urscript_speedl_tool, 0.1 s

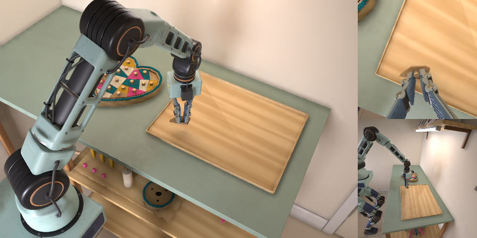R 45 892 789, 0 100 0, 98 -1 19, 12. Base. Camera 974, 3 75 66, 100 -4 0

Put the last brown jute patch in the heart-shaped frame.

speedl(in_tool([0.231, -0.075, -0.057, 0.04, -0.02, 1.08]), a=5)
rq_move(255)
set_base([0.000, 0.000, 0.00])
